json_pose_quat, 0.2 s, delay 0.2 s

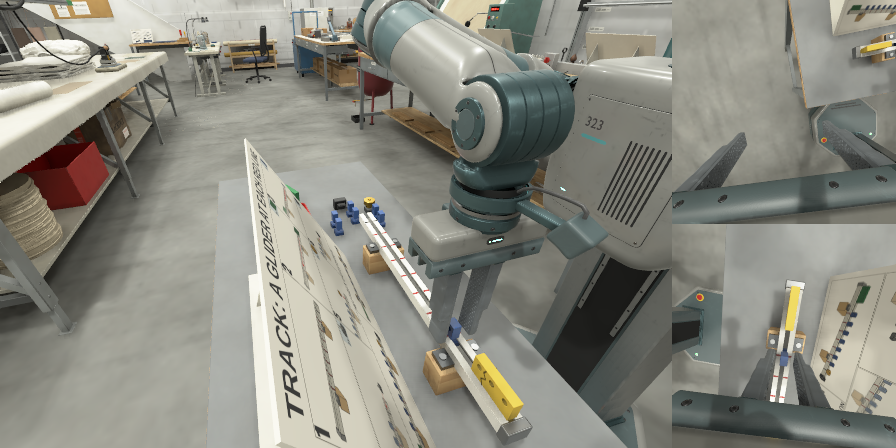R 489 154 81, 0 0 -100, 100 5 0, 32. L 348 492 240, 0 0 -100, 0 -100 0, 128. Base. Camera 686 381 416, -18 -82 -55, -97 23 -3
{"right": {"position": [0.489, 0.154, 0.081], "rotation": [0.000, -0.689, -0.725, 0.001], "gripper": 0.032}, "left": {"position": [0.348, 0.492, 0.240], "rotation": [0.001, 1.000, 0.000, -0.001], "gripper": 0.128}, "base": [0.000, 0.000, 0.000]}

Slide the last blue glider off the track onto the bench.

{"right": {"rotation": [0.000, -0.689, -0.725, 0.000], "gripper": 0.000}, "left": {"position": [0.348, 0.492, 0.239], "rotation": [0.000, 1.000, 0.000, -0.001]}}
